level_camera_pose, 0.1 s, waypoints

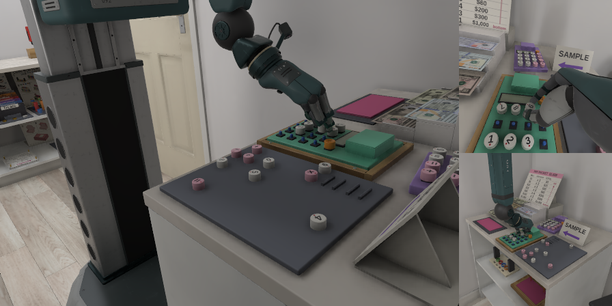R 155 211 587, 46 87 20, 39 0 -92, 7, tips 16 31 124, 16 60 126, 7 45 65. Camera 1041, -3 40 92, 100 7 0
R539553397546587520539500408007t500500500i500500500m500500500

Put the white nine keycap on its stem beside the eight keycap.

R539555396546587519539500408000t501505499i501495499
